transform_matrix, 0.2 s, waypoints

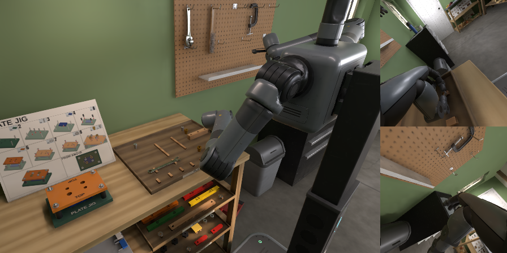R 475 -470 332, -5 -36 -93, 49 -82 29, 96, tips 17 -13 122, 29 106 123, 6 107 125, -18 107 121. L 382 24 12, 0 0 -100, -5 100 0, 1, tips 17 -33 107, 25 -57 109, 6 -44 68, -13 -40 60. Base. Camera -226 828 687, 64 -59 -49, -67 -74 1
right matrix: 0.868 0.494 -0.052 0.475 0.445 -0.820 -0.361 -0.470 -0.221 0.290 -0.931 0.332; gripper: 0.096; thumb: 0.017 -0.013 0.122; index: 0.029 0.106 0.123; middle: 0.006 0.107 0.125; ring: -0.018 0.107 0.121
left matrix: -0.999 -0.052 0.003 0.382 -0.052 0.999 -0.005 0.024 -0.002 -0.005 -1.000 0.012; gripper: 0.001; thumb: 0.017 -0.033 0.107; index: 0.025 -0.057 0.109; middle: 0.006 -0.044 0.068; ring: -0.013 -0.040 0.060
base: 0.000 0.000 0.000

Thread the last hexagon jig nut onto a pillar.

right index: 0.029 0.106 0.124
left matrix: -0.999 -0.052 0.003 0.382 -0.052 0.999 -0.005 0.024 -0.002 -0.005 -1.000 0.018; gripper: 0.000; thumb: 0.018 -0.037 0.106; index: 0.025 -0.053 0.107; middle: 0.006 -0.044 0.066; ring: -0.013 -0.040 0.059
